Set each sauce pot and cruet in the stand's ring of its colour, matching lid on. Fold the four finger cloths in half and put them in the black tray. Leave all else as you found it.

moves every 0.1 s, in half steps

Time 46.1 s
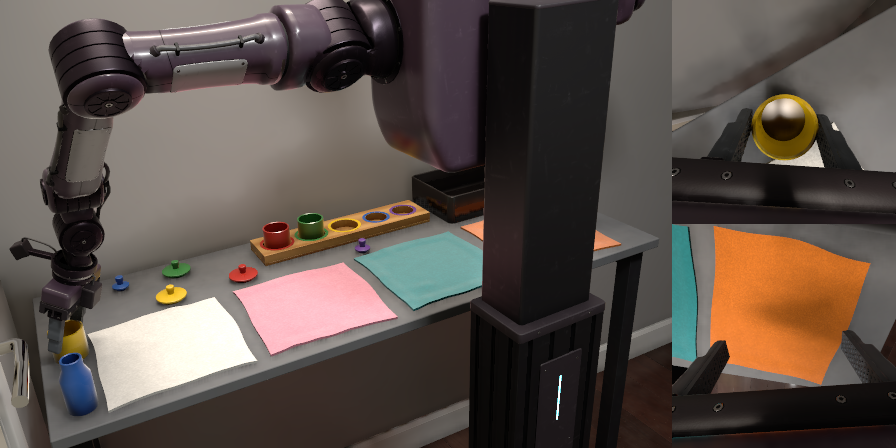C524 R603627584495600498577505564110e665520560 L377654487467594505515500599060e432534442

L502498501502500501496
hold
L501498498499500502496
hold
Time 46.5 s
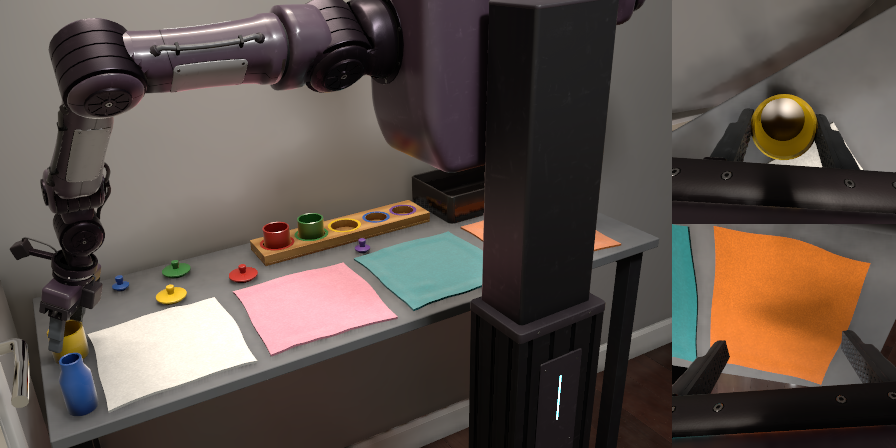C524 R603627584495600498577505564110e665520560 L377653487466594505515500599057e432534442

hold
hold
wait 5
L504488500
L508476502500502500500
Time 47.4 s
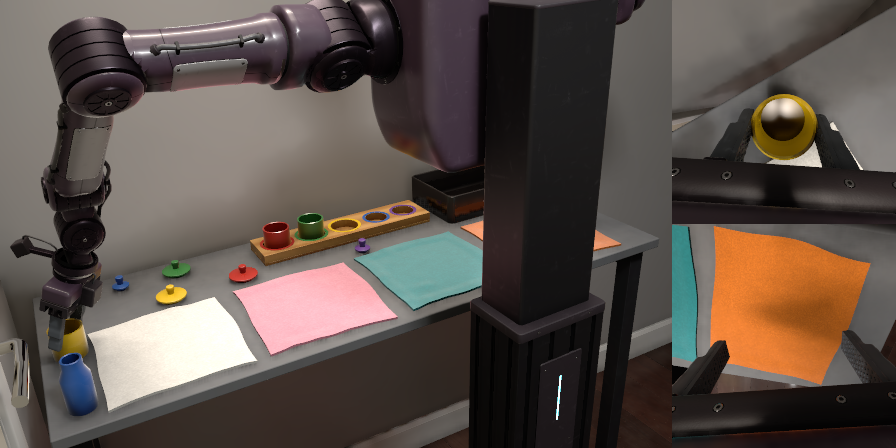C524 R602627584495600498577505564110e665520560 L377652488466594505515500599057e432533441

L515460506500504500500
L526446511500508500500
L548452525500514500500
L566464538500520500500
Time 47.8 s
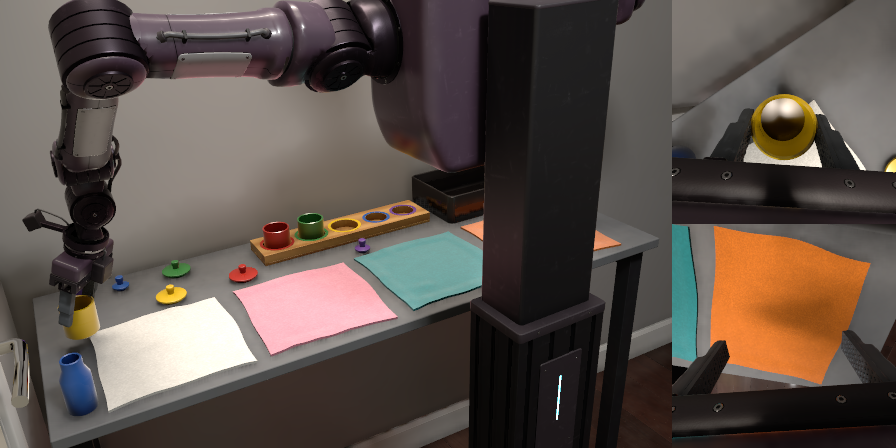C524 R603627584495600498577505564110e665520560 L385643492467594508523500597057e435528437

L574476545500522500500
L575482547501522498500
L576486548501522498500e503504495
L575488547500524500500
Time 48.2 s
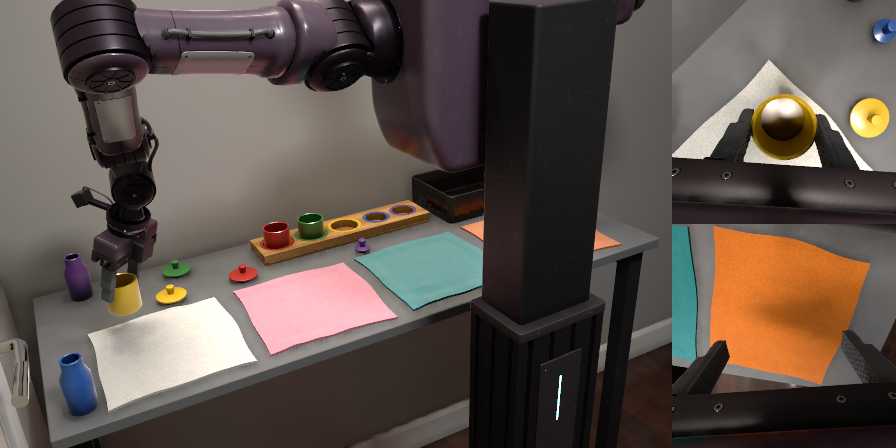C524 R603627584495600498577505564110e665520560 L401639503469594514540500592057e437526436

L575490547500524500500
L576492548500522500500
L576494550502522501500
L576494550500522500500
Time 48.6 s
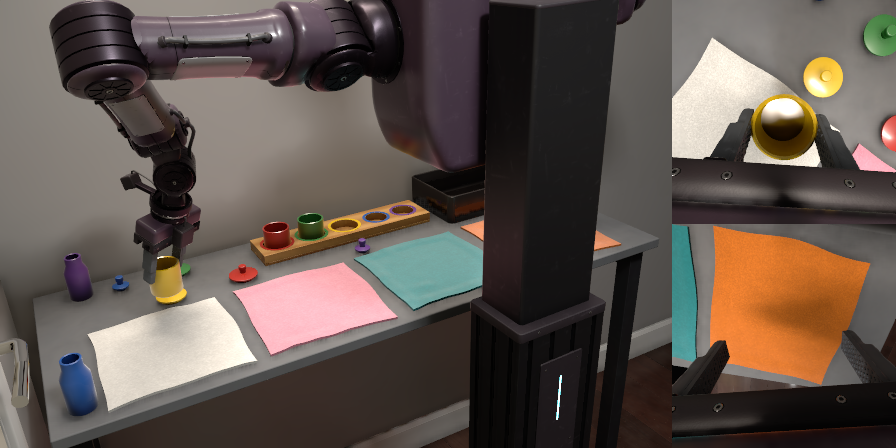C524 R603627584495600498577505564110e665520560 L418637514471594519555500583057e435528438

L576494550501522498500
L573496551501522498500
L573496551500520500500
L575496552500520500500
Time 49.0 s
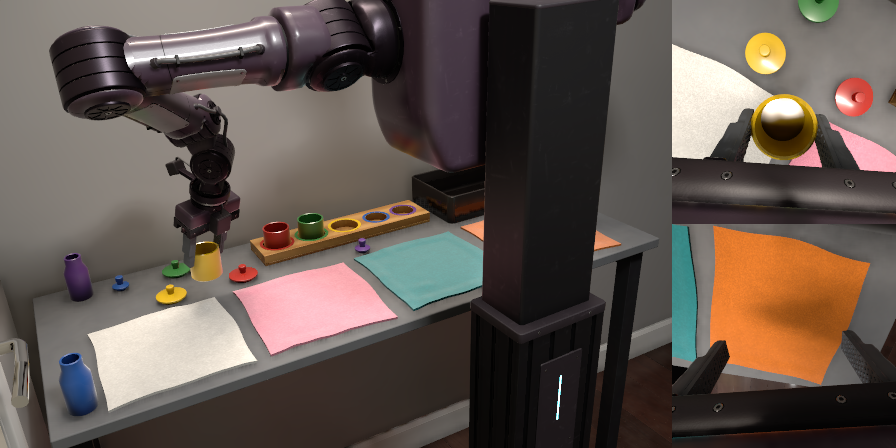C524 R603627584495600498577505564110e665520560 L434637525475594523568500573057e431535444

L573498551500520500500
L574500549500518500500
L574498549502518501500
L574498549500518500500
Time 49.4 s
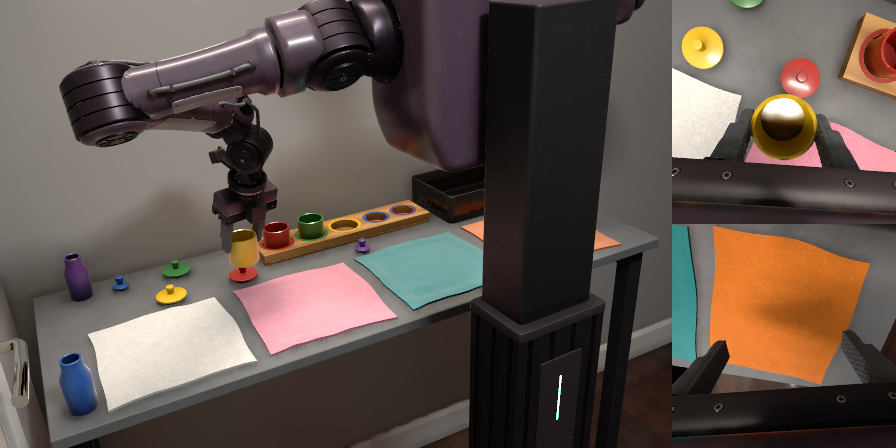C524 R603627584495600498577505564110e665520560 L448637535478594527577500564057e427547455

L576498548500516500500
L575498547500514500500e497558589
L574500549500514500500e503552594
L574500549500516500500e512548596
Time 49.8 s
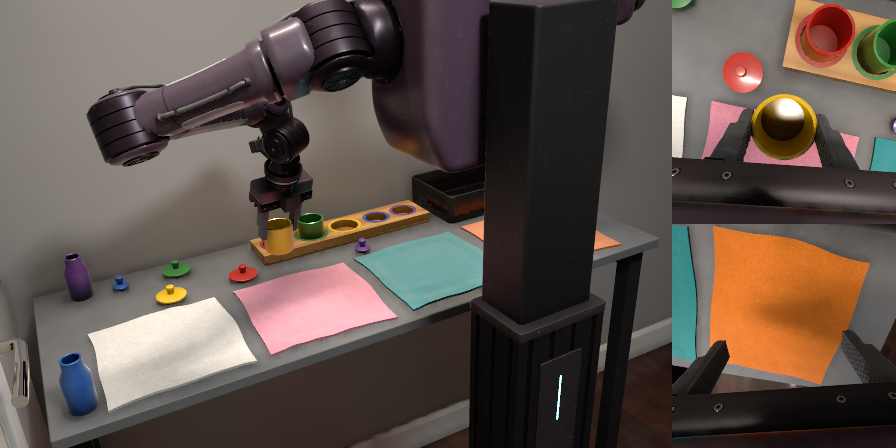C524 R603627584495600498577505564110e665520560 L467637548482594529585500553057e426560474

L575500547500516500500e514528604
L574498549500514500500e515504611
L573498551500514500500e518486613
L573500551500516500500e525478609
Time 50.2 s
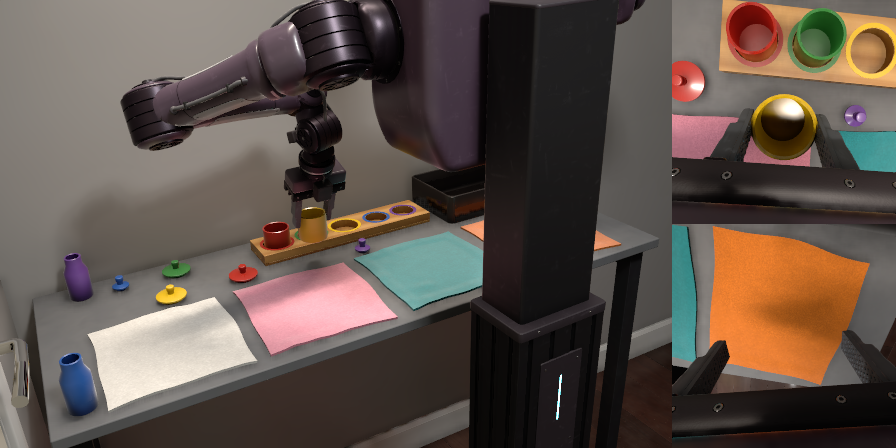C524 R603627584495600498577505564110e665520560 L481637558485594531590500544057e430562498

L569500553500516500500e531468606
L566500556500516500500e535460599
L561500561501516498500e540474579
L552502565501516498500e540494559
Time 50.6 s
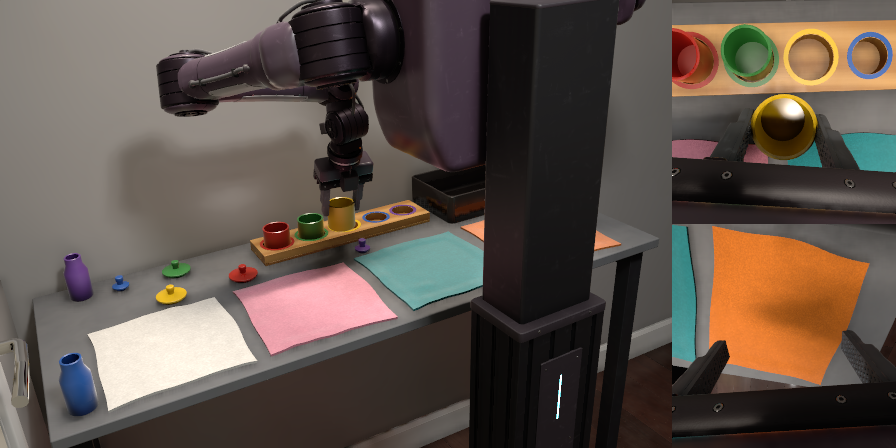C524 R603627584495600498577505564110e665520560 L498638574489594532595500531057e438556519

L529510571501516498500
L509518574501514498500
L493524566503510499500
L485524555502508501500
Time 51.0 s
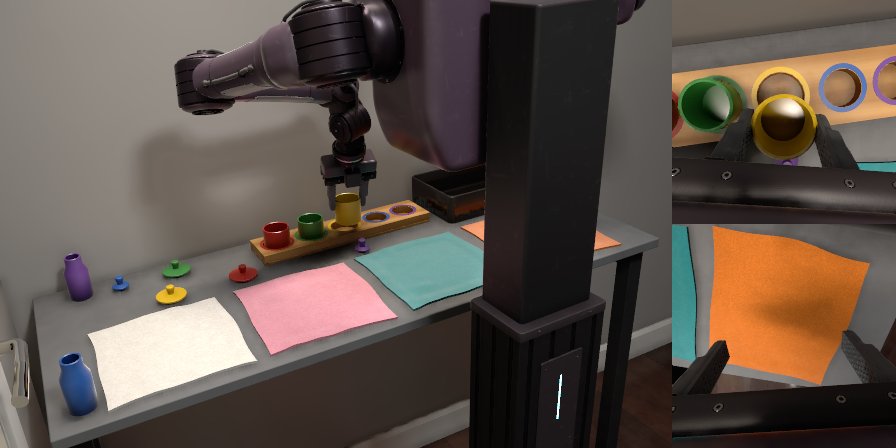C524 R603627584495600498577505564110e665520560 L500642588492594533597500523057e444557526

L485518537
L492510520
L495504506
hold
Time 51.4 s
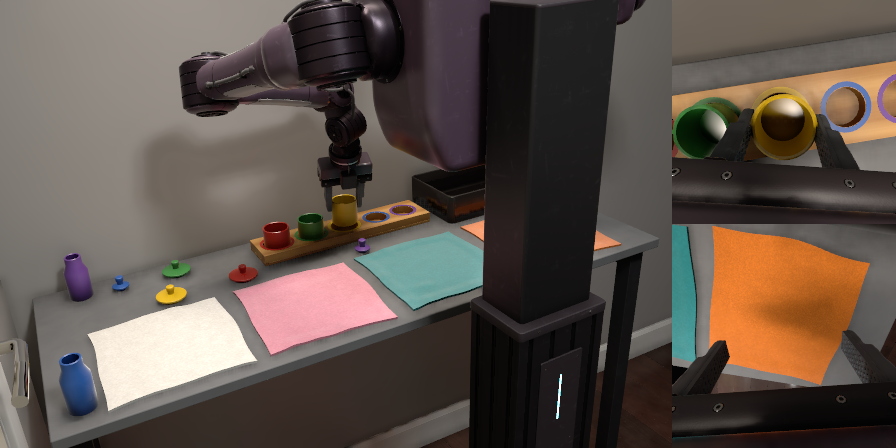C524 R603627584495600498577505564110e665520560 L498645594493594533598500521057e445558527

hold
hold
L498498499500502500500
hold
L499500497
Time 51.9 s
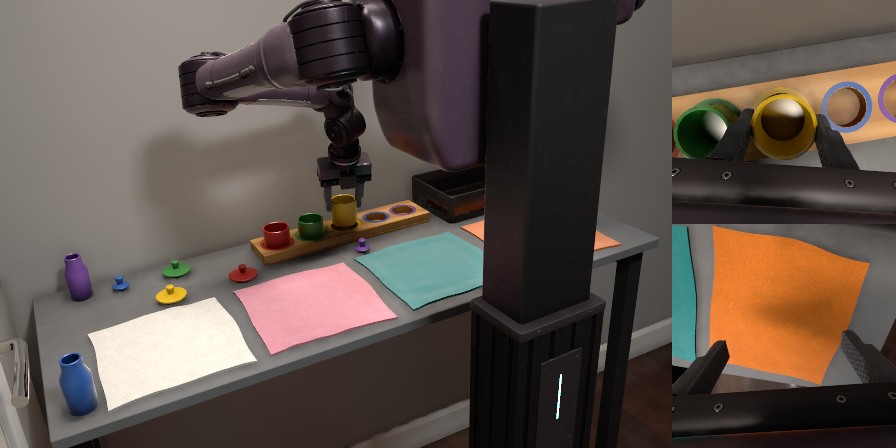C524 R603627584495600498577505564110e665520560 L497645594493594533598500520057e445558527

L499504497
L499508497
L499508497
L499508497
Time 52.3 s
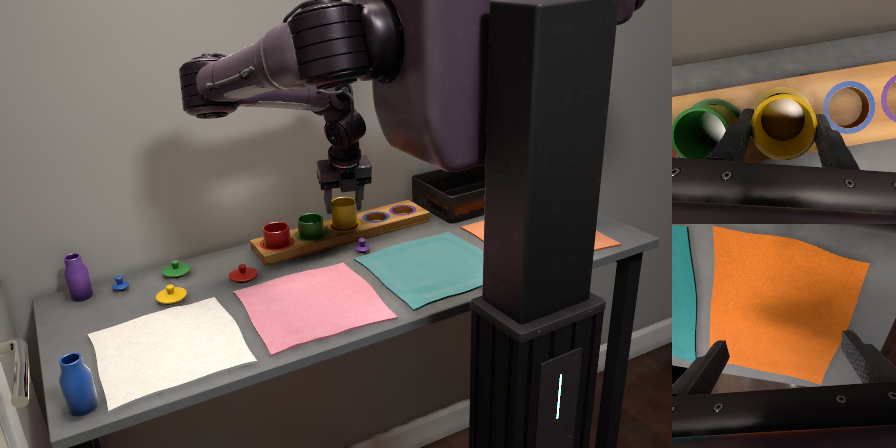C524 R603627584495600498577505564110e665520560 L497647594493594533598500520057e446559527

L499508497
L499508497
L497508496
L499508497
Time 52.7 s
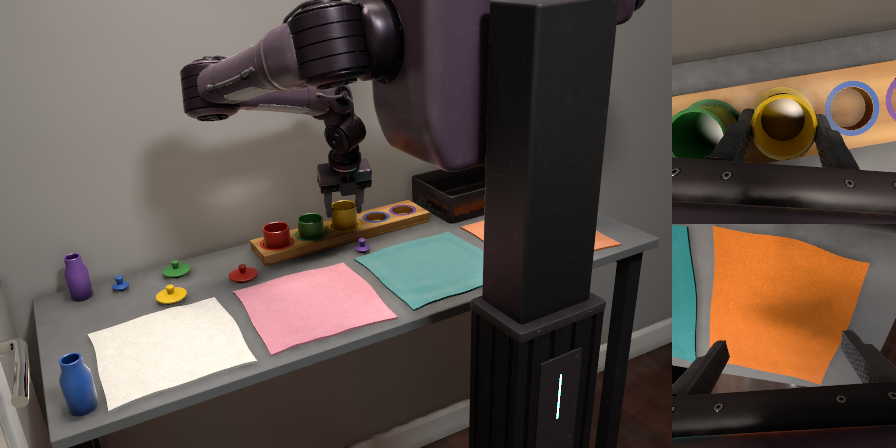C524 R603627584495600498577505564110e665520560 L497649594493594533598500520057e446560527

L499508497
L499508497
L499508497
L499508497
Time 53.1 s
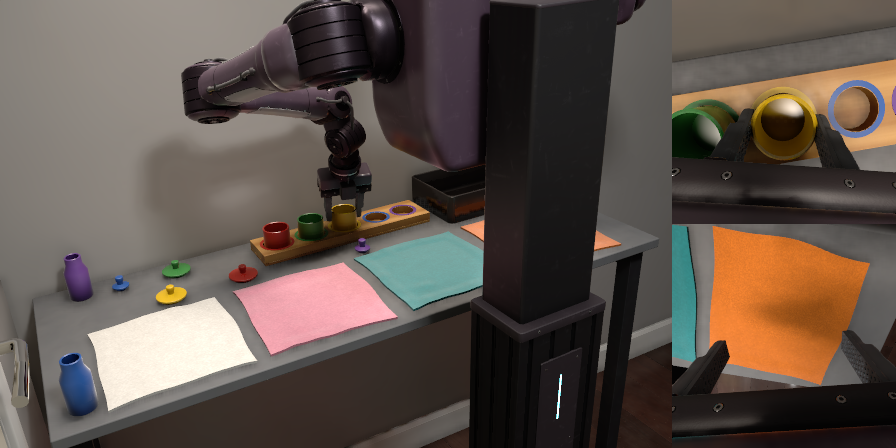C524 R603627584495600498577505564110e665520560 L497651594493594533598500520057e446561526

L499508497
L499498497
hold
hold
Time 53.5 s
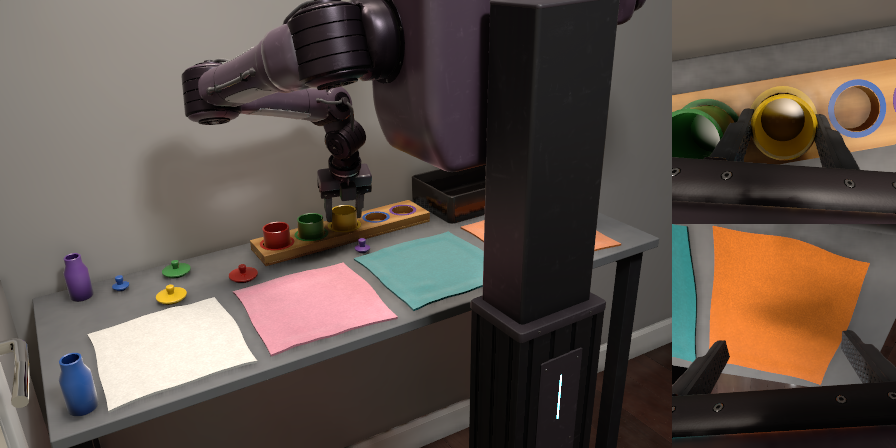C524 R603627584495600498577505564110e665520560 L497652594493594533598500520057e446562526

hold
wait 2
L499498497500500500514
L499498497500500500513
hold
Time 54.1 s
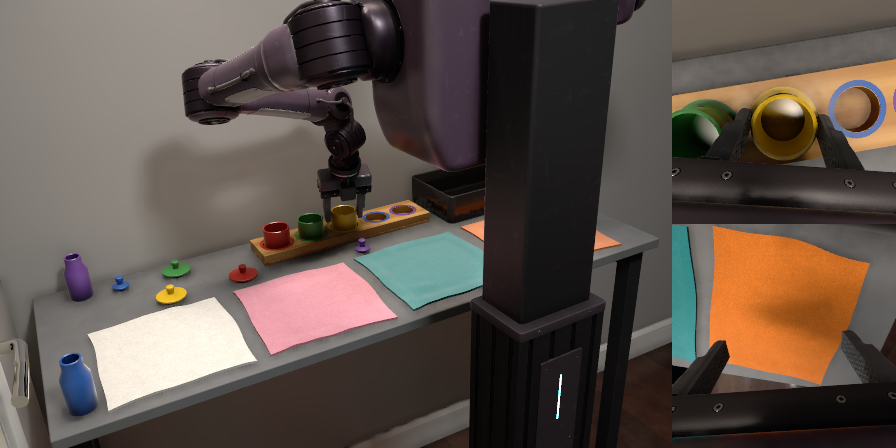C524 R603627584495600498577505564110e665520560 L497652594493594533598500520063e446562526

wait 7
L499500497
L497500496
hold
hold
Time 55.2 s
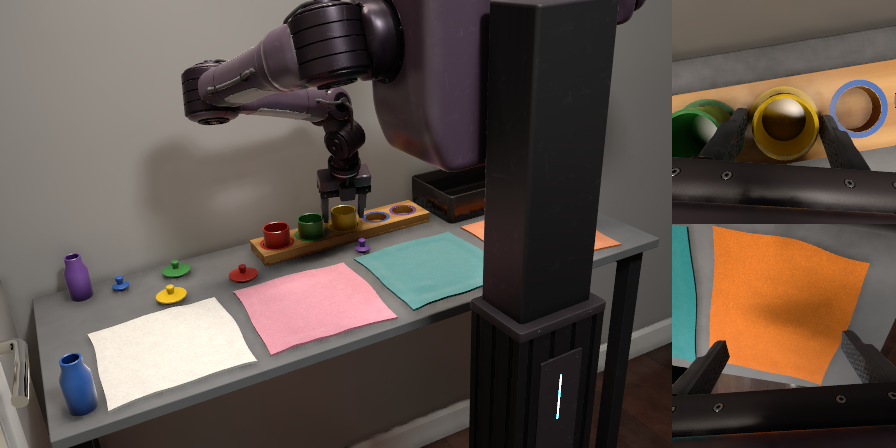C524 R603627584495600498577505564110e665520560 L497652594493594533598500520070e446562526

hold
L500488496
L500476496
L500458496
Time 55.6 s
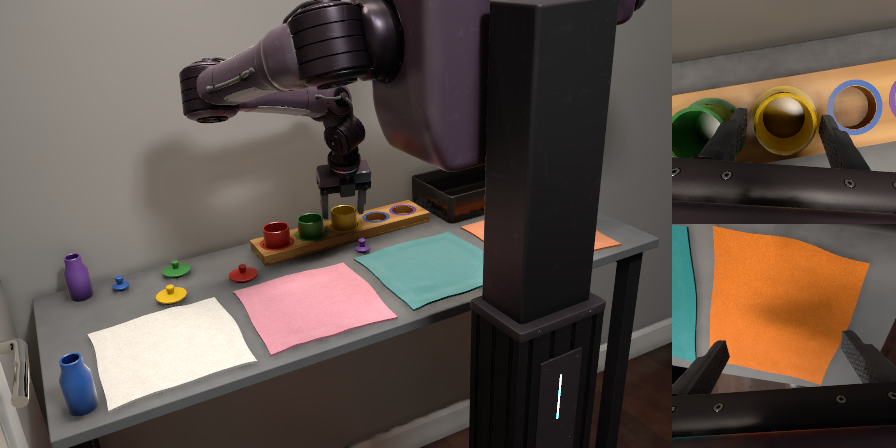C524 R603627584495600498577505564110e664520560 L497648594493594533598500520070e445561526

L499442493
L486432488501498498500
L467436481500496500500e473468482
L445450472500494500500e464468466
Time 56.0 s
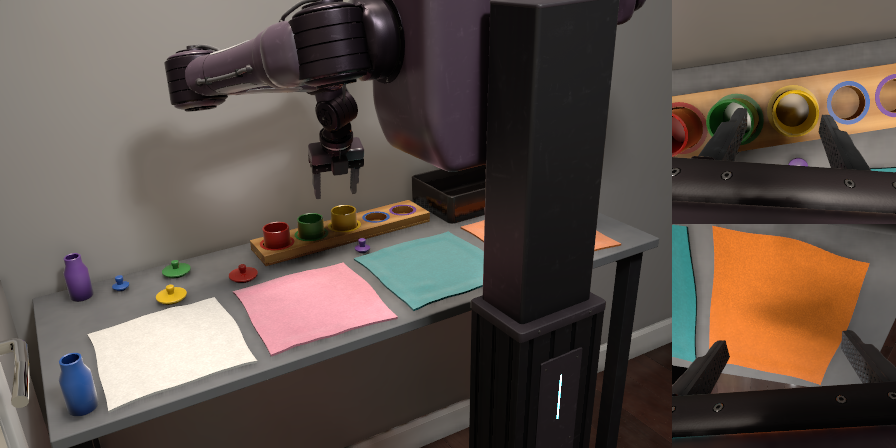C524 R603627584495600498577505564110e664520560 L494636592493594534598500522070e441555523

L430468466500492500500e455478448
L420480463500492500500e457482440
L418484462502492501500
L420486463502492501500
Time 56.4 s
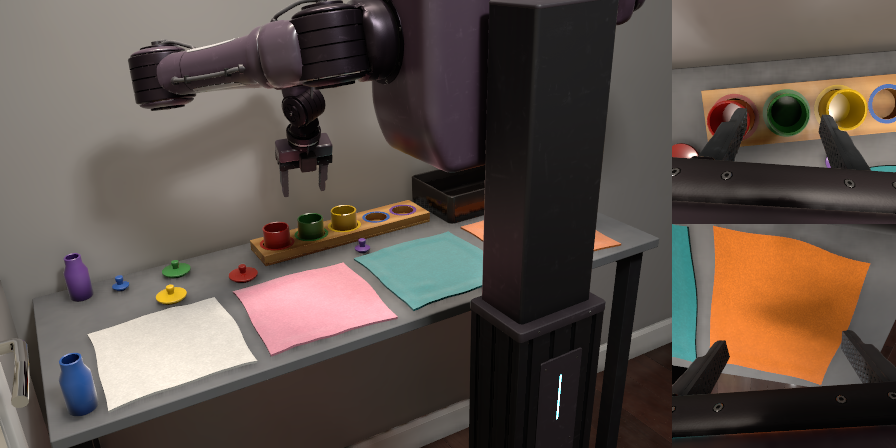C524 R603627584495600498577505564110e664520560 L477630584491594534596500527070e431550510

L421488462500492500500
L421490462500492500500
L421494462500492500500
L419496461500492500500e484486431
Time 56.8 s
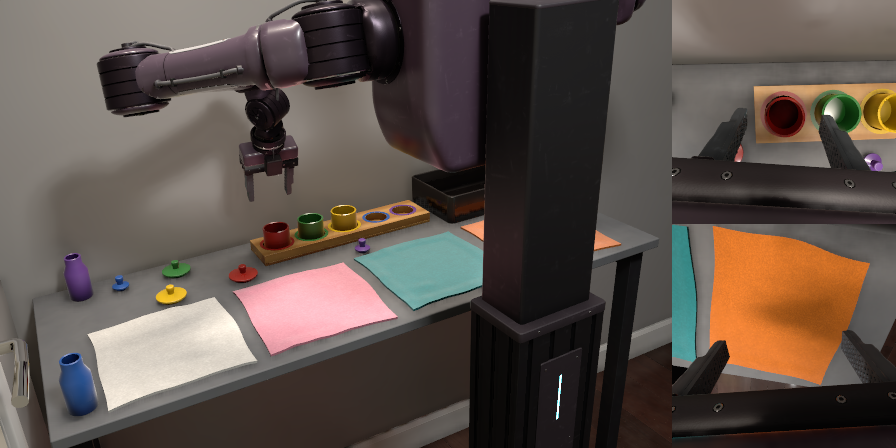C524 R603627584495600498577505564110e665520560 L457628575488594533594499534070e425548493

L419498461502492501500e489482434
L421498462502492501500
L421498462500492500500
L419498461500492500500
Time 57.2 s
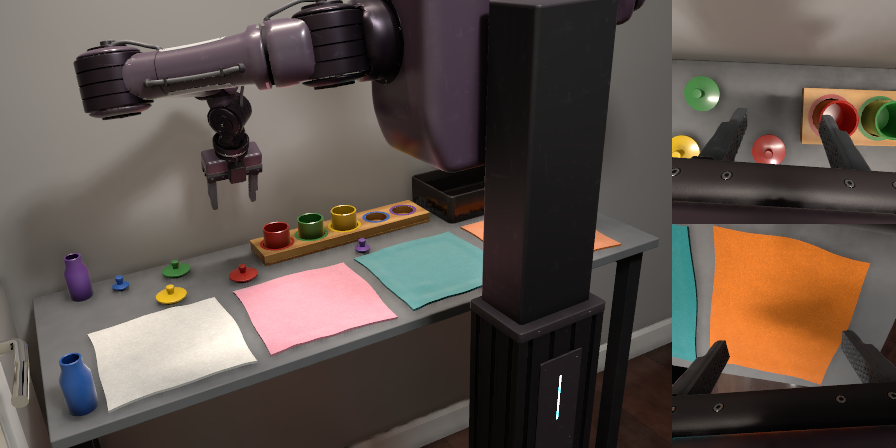C524 R603627584495600498577505564110e665520560 L439628567486593533592500540070e423545478

L419500461502492501500
L419502461501492503500
L421500462500492500500
L421500462500492500500
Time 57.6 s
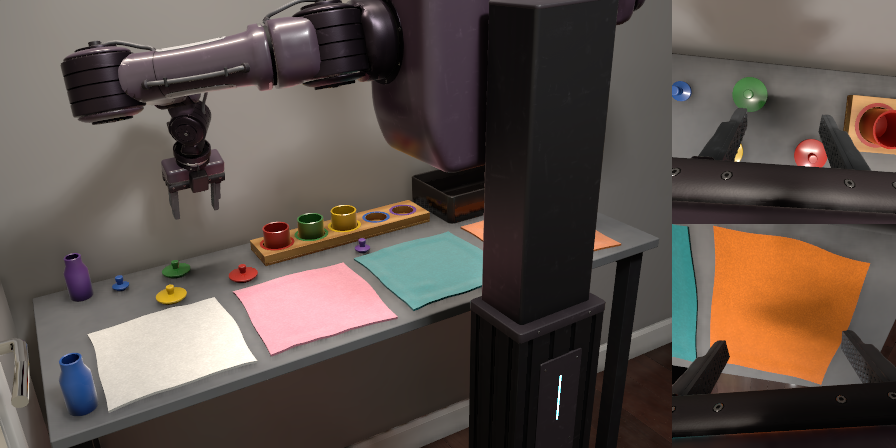C524 R603627584495600498577505564110e665520560 L421628558484593532589500545070e424543466

L422502460502492501500
L422502460502492501500
L422502460500492500500
L421504462500492500500
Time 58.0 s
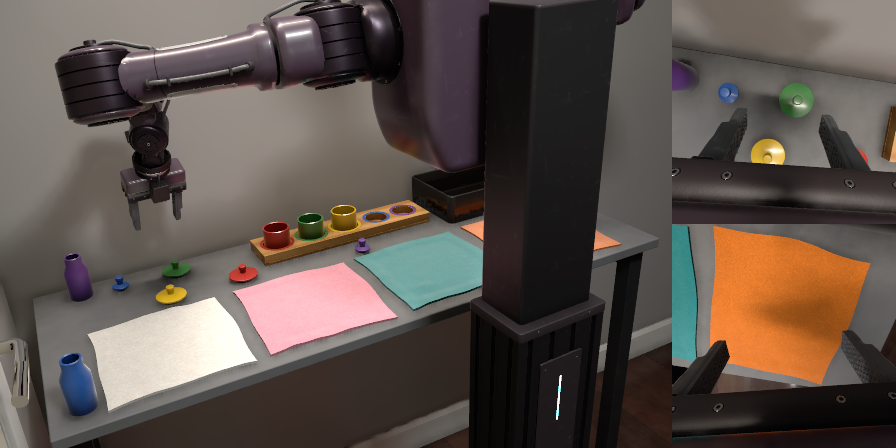C524 R603627584495600498577505564110e665520560 L403629550482593532586499550070e426542458

L423506463502492501500
L423506461501492503500
L423506461499492502500
L422508460500492500500
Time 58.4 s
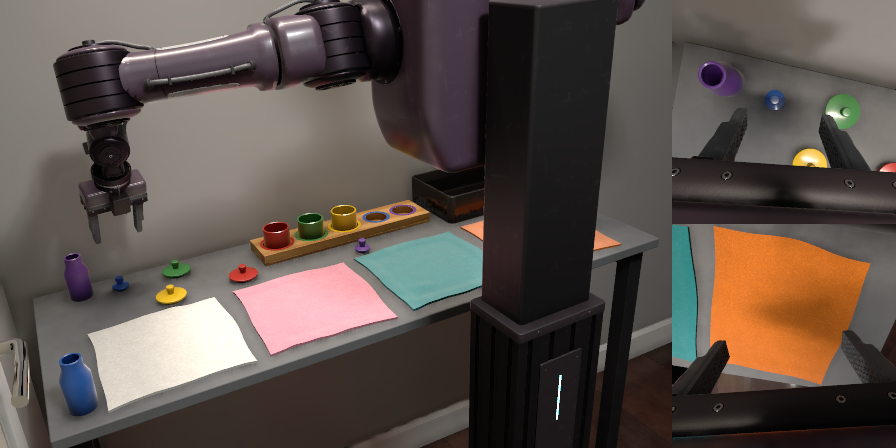C524 R603627584495600498577505564110e665520560 L385631542480593531583500555070e426541455

L423510461502492501500
L432510465502492501500
L443510471502494501500
L460506477499496502500
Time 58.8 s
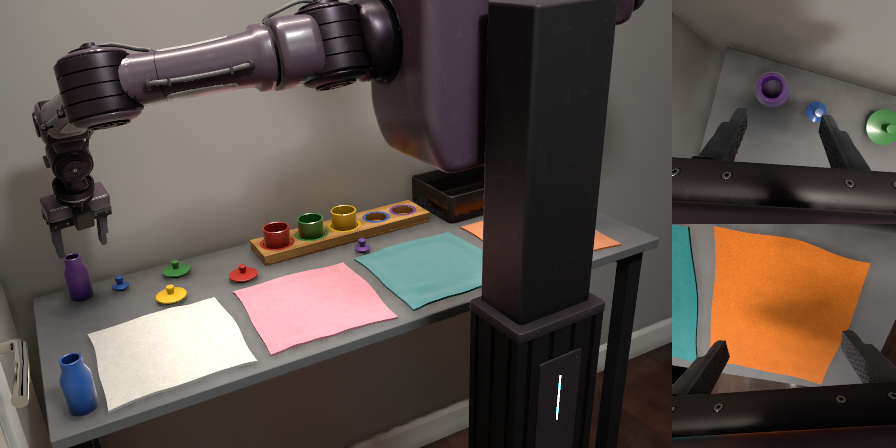C524 R602627584495600498577505564110e665520560 L372634535478593531581499559070e426542456

L478502486
L491498495500498500500
L499498497
hold
hold
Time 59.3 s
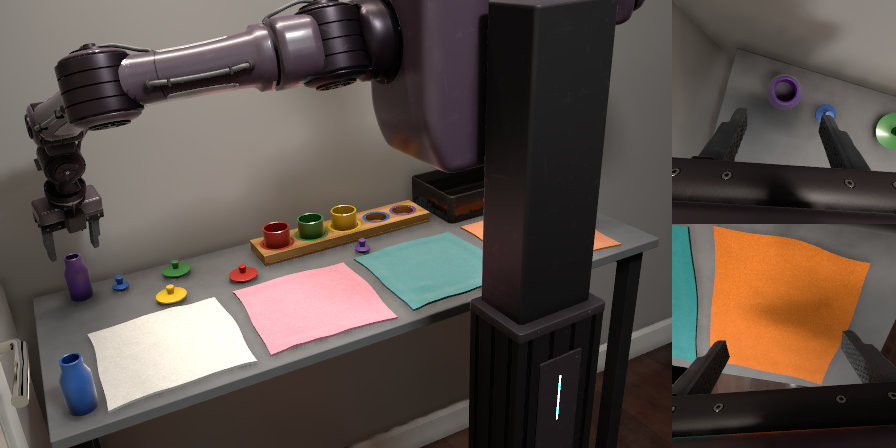C524 R603627584495600498577505564110e665520560 L369634533478593530580499560070e426542457

hold
L503498499
L506498501
hold
hold
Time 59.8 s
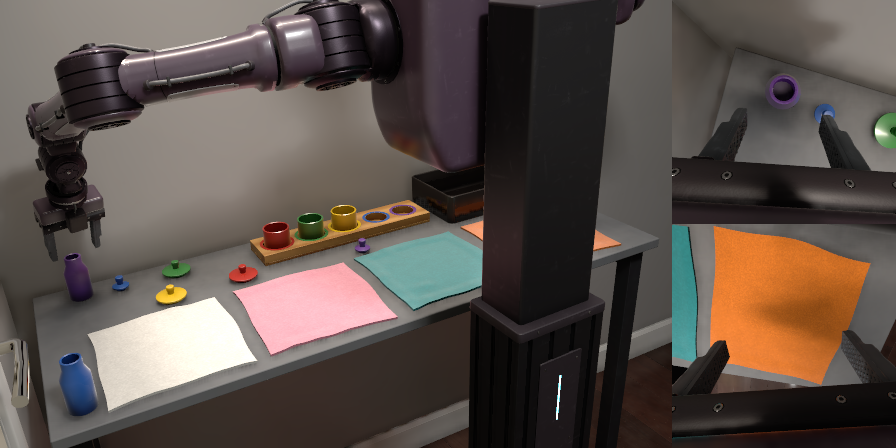C524 R603627584495600498577505564110e665520560 L369634534478593530580499561070e426542456

hold
L500502500e496494507
L499508502
L495516509
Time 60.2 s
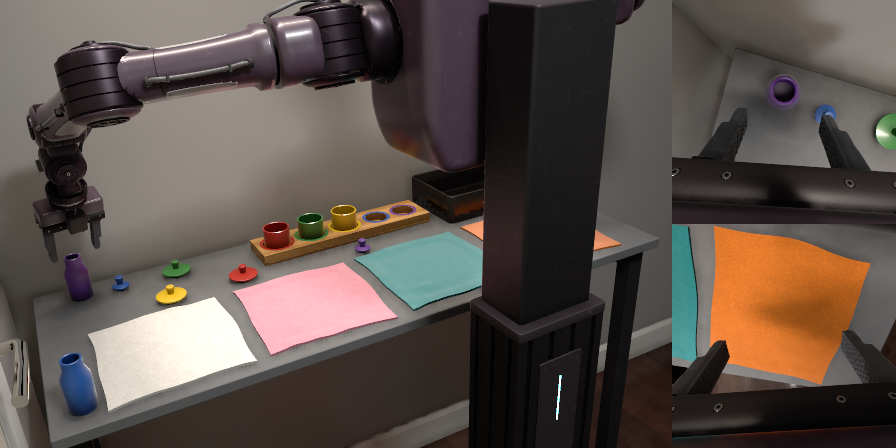C524 R603627584495600498577505564110e665520560 L369635534478593530580499560070e426542458

L494528508
L492532512
L492538512
L490538515501502503500
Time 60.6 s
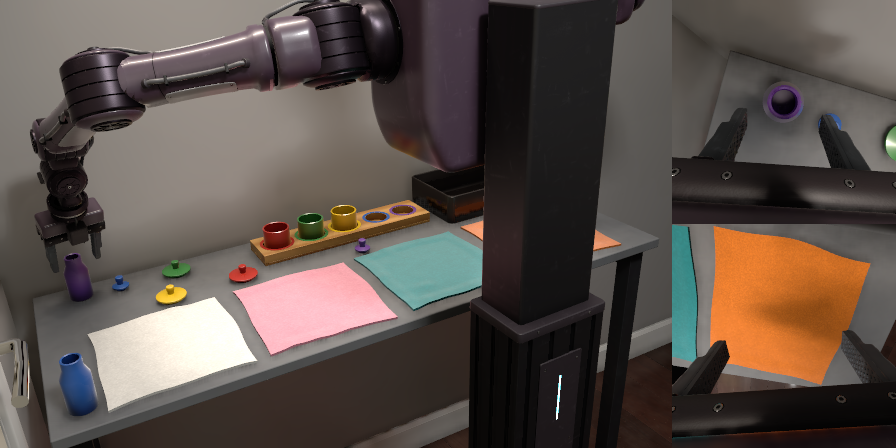C524 R603627584495600498577505564110e665520560 L367643537478593530580499560070e425545463

L491538513
L492534512
L493530510
L495520504
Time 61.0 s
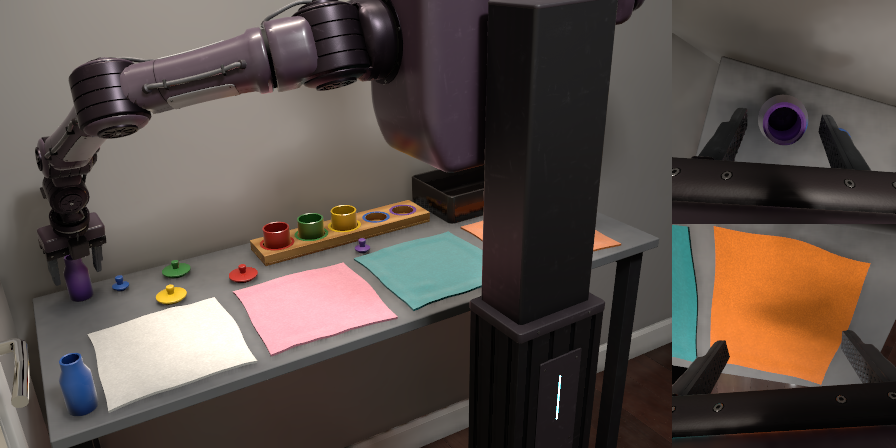C524 R603627584495600498577505564110e665520560 L364650539477593530580500560070e424549470

L498510504
hold
L503500499
hold
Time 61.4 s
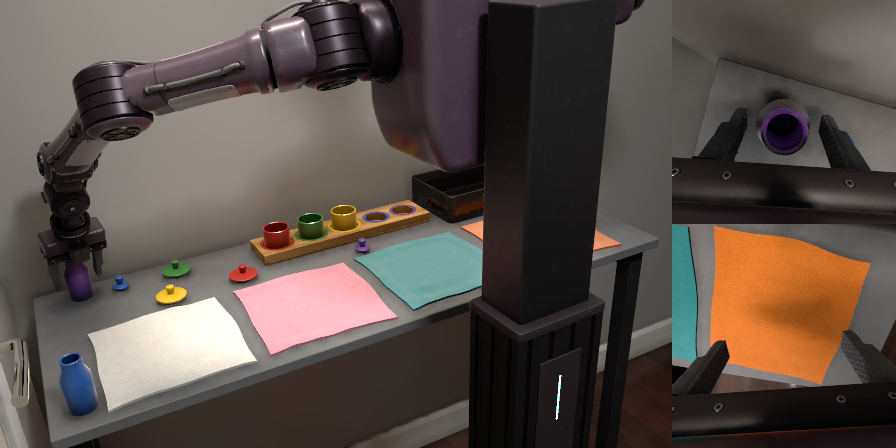C524 R603627584495600498577505564110e664520560 L364653540477593530580500560070e424550471

hold
L501496498500500500496
hold
hold
L503498499
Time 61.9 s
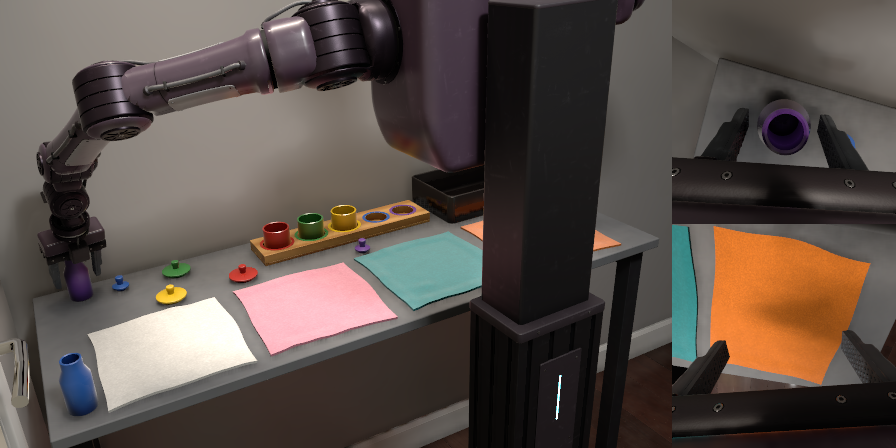C524 R603627584495600498577505564110e665520560 L364653540477593530580500560067e424550471

L503498499500500500496
hold
L501498498500500500496
hold
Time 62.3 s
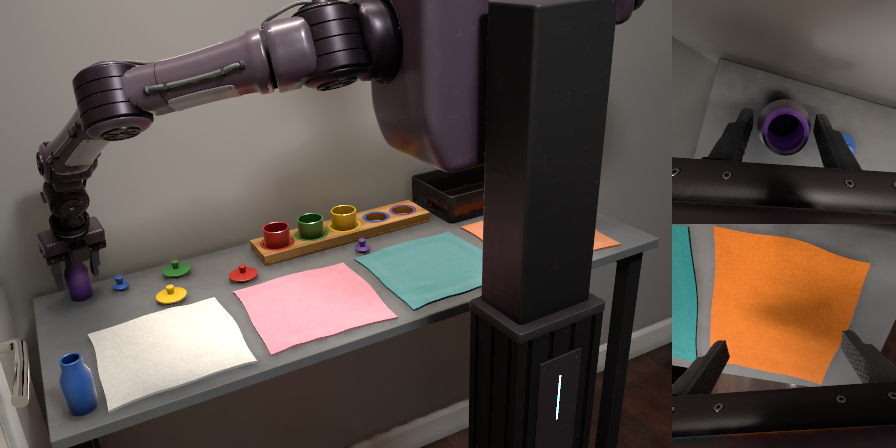C524 R603627584495600498577505564110e665520560 L364653540477593530580500560059e424550472

L503498499500500500496
hold
L503498499500500500496
hold
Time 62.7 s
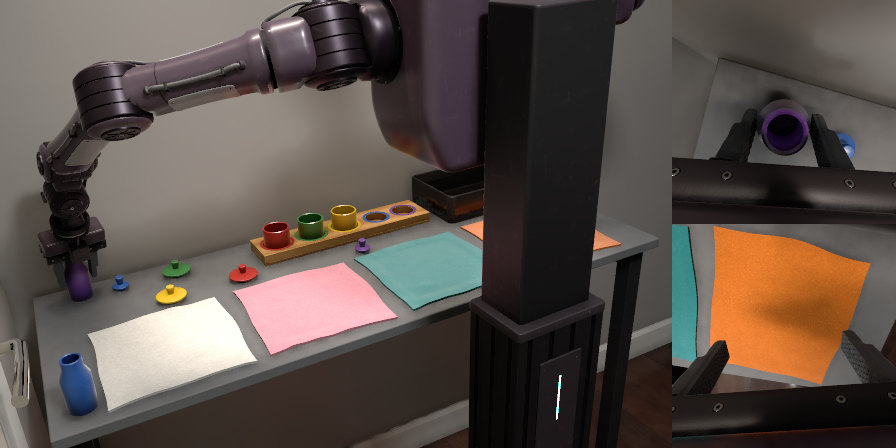C524 R603627584495600498577505564110e665520560 L364653540478593530580500560051e424550472

L501498498500500500496
hold
L503498499500500500496
hold
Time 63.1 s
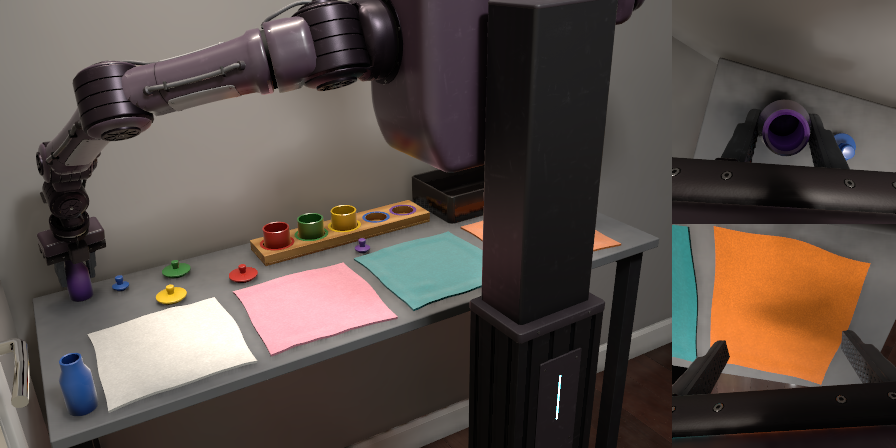C524 R603627584495600498577505564110e665520560 L364653540478593530580500560045e424550472

L503498499500500500496
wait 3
L505488496
L508476493
L510458489
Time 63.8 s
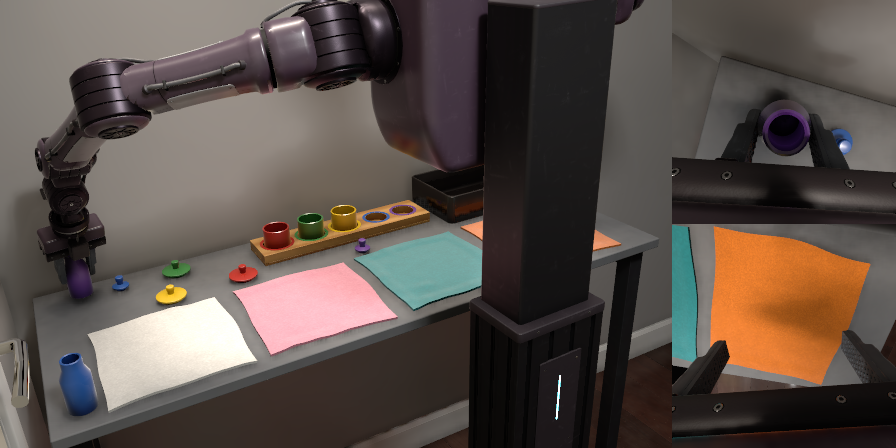C524 R602627584495600498577505564110e665520560 L364651539478593530580500560045e424549470

L519444485501502503500
L544446480500506500500
L569460479500508500500
L581474487500510500500
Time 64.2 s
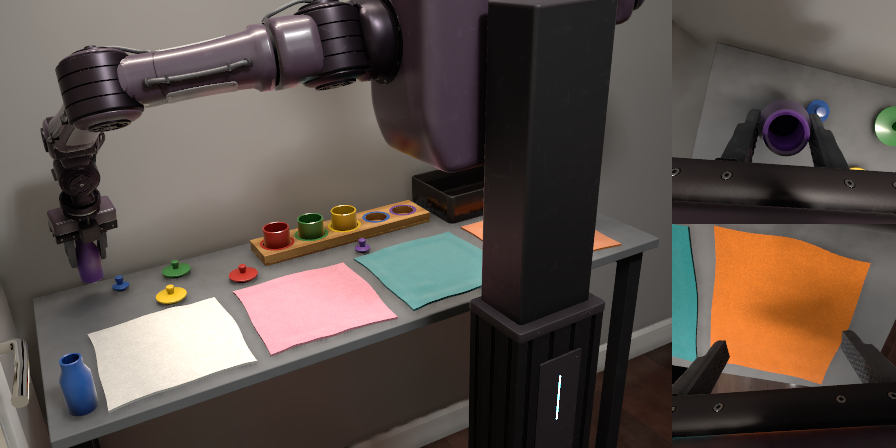C524 R603627584495600498577505564110e664520560 L373640536478593531582501557045e426543458

L586482495500510500500
L589486503500510500500
L589488505501510498500
L588490507501510498500
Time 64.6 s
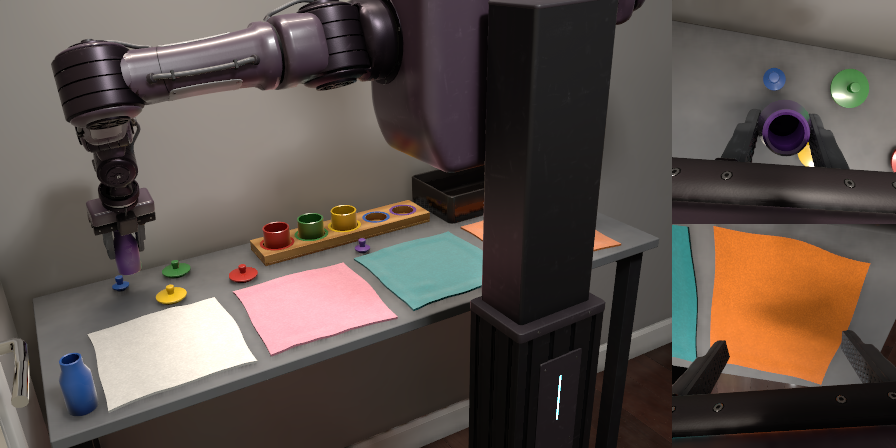C524 R603627584495600498577505564110e665520560 L395637536481593533587500550045e428540450

L589492510500510500500
L588492512500508500500
L588494513500510500500
L588494516500510500500
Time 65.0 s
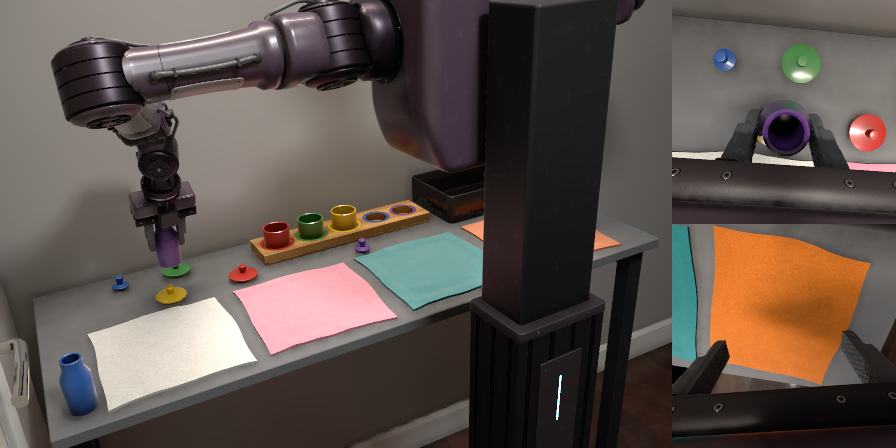C524 R603627584495600498577505564110e665520560 L414636539483593534590501543045e429539447

L588496516500510500500
L587496518500510500500
L586496521501510498500
L586498526501510498500
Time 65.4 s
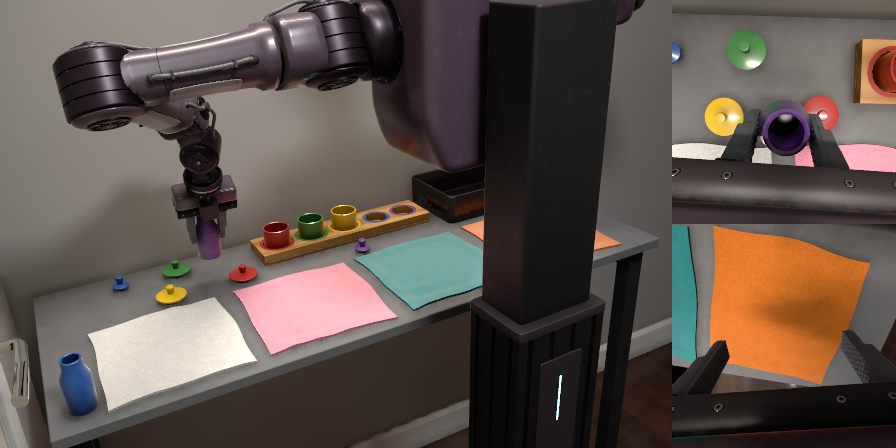C524 R603627584495600498577505564110e665520560 L433635544486593535593500536045e428541451

L585498528500510500500e484512548
L584498530500510500500
L583496531500510500500
L585500528500510500500
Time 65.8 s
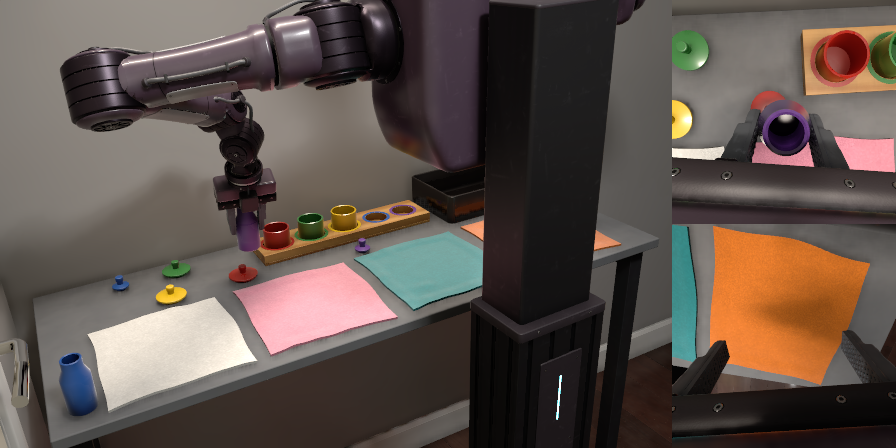C524 R603627584495600498577505564110e665520560 L452635551489593536596500529045e425544462

L584498530500510500500
L581498530500510500500
L583498531500512500500
L582498533500512500500
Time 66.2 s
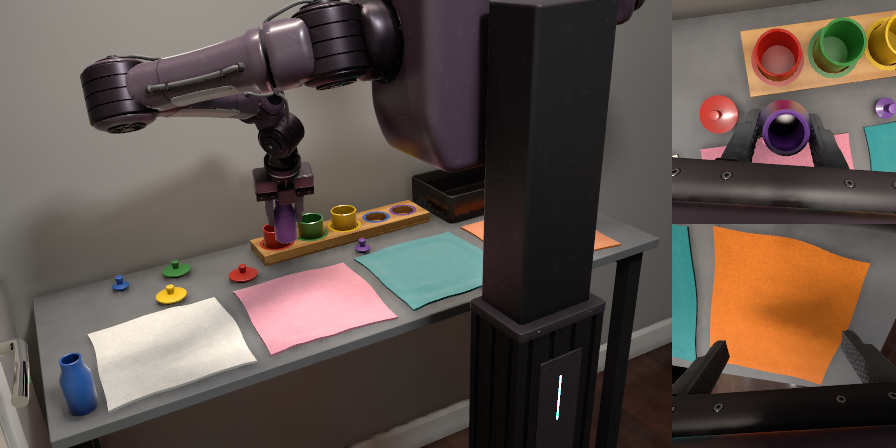C524 R603627584495600498577505564110e665520560 L470635558492593537598500521045e424550479

L582498533500510500500e512522594
L582498533500510500500e518516597
L580498532500510500500e528516595
L579498534500508500500e534520592
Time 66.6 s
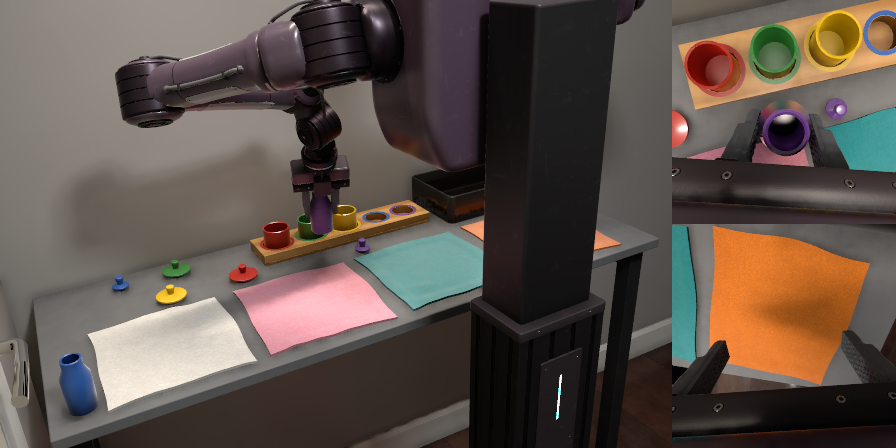C524 R603627584495600498577505564110e665520560 L486635565494593537599501514045e428554500

L579498534501508498500e541516586
L580498537501510498500
L577498537500510500500
L575500543500508500500
